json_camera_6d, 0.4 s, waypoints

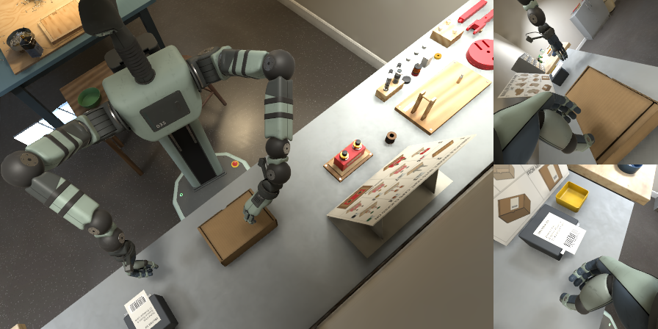R -304 338 1073, 75 32 58, -61 66 44, 23, tips 13 22 104, 17 57 105, 3 58 105, -10 59 102. L 32 151 1089, 15 46 88, 79 -59 17, 39, tips 13 -13 104, 18 -65 105, 3 -65 105, -11 -66 102. Base. Camera 1170, -15 -45 -88
{"right": {"position": [-0.304, 0.338, 1.073], "rotation": [0.240, 0.683, -0.690, -0.613, 0.658, 0.438], "gripper": 0.023, "thumb": [0.013, 0.022, 0.104], "index": [0.017, 0.057, 0.105], "middle": [0.003, 0.058, 0.105], "ring": [-0.010, 0.059, 0.102]}, "left": {"position": [0.032, 0.151, 1.089], "rotation": [-0.593, -0.667, 0.451, 0.791, -0.587, 0.172], "gripper": 0.039, "thumb": [0.013, -0.013, 0.104], "index": [0.018, -0.065, 0.105], "middle": [0.003, -0.065, 0.105], "ring": [-0.011, -0.066, 0.102]}, "base": [0.000, 0.000, 0.000]}

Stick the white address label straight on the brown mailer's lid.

{"right": {"position": [-0.383, 0.413, 1.082], "rotation": [-0.196, 0.934, -0.298, -0.286, 0.237, 0.929], "gripper": 0.027, "thumb": [0.012, 0.020, 0.104], "index": [0.017, 0.059, 0.105], "middle": [0.003, 0.060, 0.105], "ring": [-0.010, 0.059, 0.102]}, "left": {"position": [0.032, 0.152, 1.089], "rotation": [-0.593, -0.668, 0.450, 0.791, -0.587, 0.171], "gripper": 0.039, "thumb": [0.013, -0.013, 0.104], "index": [0.018, -0.065, 0.105], "middle": [0.003, -0.065, 0.105], "ring": [-0.011, -0.066, 0.102]}, "base": [0.000, 0.000, 0.000]}
